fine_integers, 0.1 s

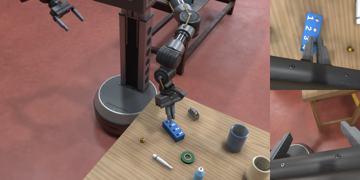R 449 -66 287, 5 82 -56, 100 -6 1, 110. L 635 582 96, 20 32 -93, 85 -53 0, 9. Camera 1478 837 1057, -65 -34 -68, -48 88 1
44887,-6639,28686,-16907,-16001,-9011,11000,63547,58158,9591,-25470,-14208,-4947,869

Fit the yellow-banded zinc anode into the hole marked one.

44946,-6608,28671,-16908,-16000,-9002,11000,65594,61562,9391,-25465,-14186,-4958,634
